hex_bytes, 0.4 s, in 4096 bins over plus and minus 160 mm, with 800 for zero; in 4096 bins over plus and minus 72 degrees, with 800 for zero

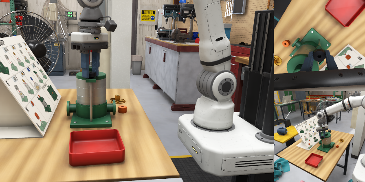R -137 146 774, 0 100 0, -57 0 -82, 30. Camera 319, 1 25 97, 100 -3 0

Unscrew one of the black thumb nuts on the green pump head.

7F98007FD80A7FE450FFF
